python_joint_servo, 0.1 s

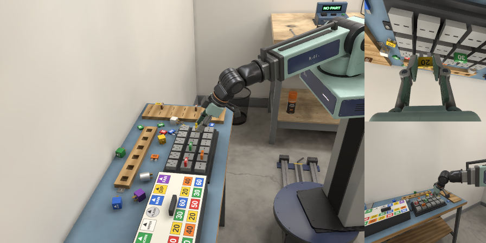R joints -19 81 12 9 -21 -57 28, 611 117 919, 49 -16 -86, 7 99 -14, 28. Torso joints 701. Base. Camera 674 1113 1588, 0 -84 -54, -100 3 -6
arm.servo_j([-0.327, 1.411, 0.012, 0.009, -0.374, -0.996, 0.493])
arm.gripper.move(0.028)
torso.move(0.701)
base.move(0.000, 0.000, 0.000)

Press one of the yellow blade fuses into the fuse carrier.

arm.servo_j([-0.288, 1.394, 0.014, 0.011, -0.319, -0.952, 0.639])
arm.gripper.move(0.000)
